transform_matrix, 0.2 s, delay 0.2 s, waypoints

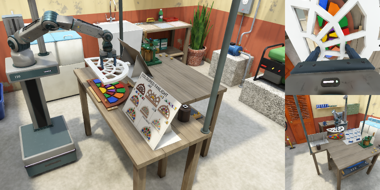R 396 535 215, 0 0 -100, 0 100 0, 86. Base. Camera 1771 28 870, -73 43 -53, 49 87 3
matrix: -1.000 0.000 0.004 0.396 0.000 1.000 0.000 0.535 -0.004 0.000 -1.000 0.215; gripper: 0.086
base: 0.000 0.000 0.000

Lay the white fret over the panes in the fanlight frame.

matrix: -1.000 0.004 0.004 0.395 0.004 1.000 -0.001 0.534 -0.004 -0.001 -1.000 0.134; gripper: 0.072
